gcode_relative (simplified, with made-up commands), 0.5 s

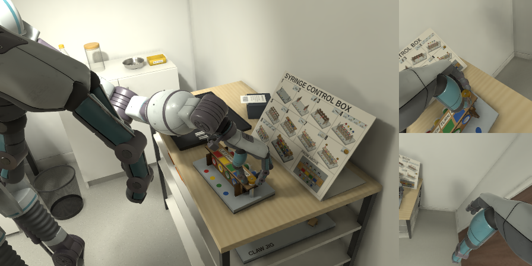R 591 -364 534, 0 0 -100, 100 0 0, 119, tips 21 -14 152, 30 130 154, 6 130 155. L 781 130 99, 1 -1 -100, -98 -18 0, 21, tips 21 -36 153, 34 -75 155, 9 -79 154. Base. Camera 770 -581 729, -16 82 -54, 99 15 -7

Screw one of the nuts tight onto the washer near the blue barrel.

T2 G91 G1 X-0.7 Y0.5 Z-0.4 A0.3 B0.0 C-12.9 S0.5
T2 M100 (thumb) 1.8 -24.0 -10.4
T2 M100 (index) -1.6 13.3 -5.4
T2 M100 (middle) -1.0 11.9 -5.8
